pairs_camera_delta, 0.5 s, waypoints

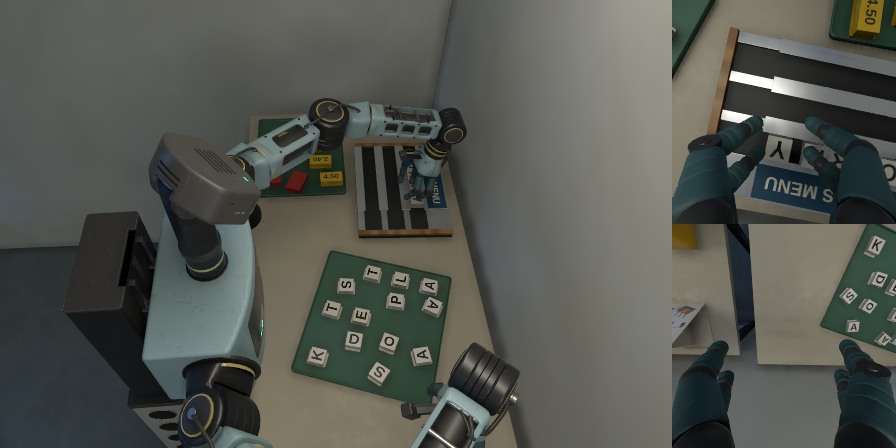R 181 324 834, -1 60 80, -8 -80 60, 112, tips 19 -66 131, 19 66 131, -19 66 131, -19 -66 131. L 200 -98 1437, -34 62 70, -22 -78 59, 43, tips 19 30 131, 19 -29 131, -19 -29 131, -19 30 131. Base. Camera 1162, 0 -60 -80

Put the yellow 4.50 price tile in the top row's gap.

R: position x=+0 y=-1 z=+0 rotation rx=+0.0 ry=+0.1 rz=+0.0 thumb thumb_x=+0 thumb_y=+0 thumb_z=+0 index index_x=+0 index_y=+0 index_z=+0 middle middle_x=+0 middle_y=+0 middle_z=+0 ring ring_x=+0 ring_y=+0 ring_z=+0 | L: position x=-57 y=-23 z=+10 rotation rx=+3.2 ry=-23.9 rz=-38.7 grip=+1 thumb thumb_x=+0 thumb_y=+0 thumb_z=+0 index index_x=+0 index_y=+0 index_z=+0 middle middle_x=+0 middle_y=+0 middle_z=+0 ring ring_x=+0 ring_y=+0 ring_z=+0 | base forward=+0 left=+0 turn_left=+0.0
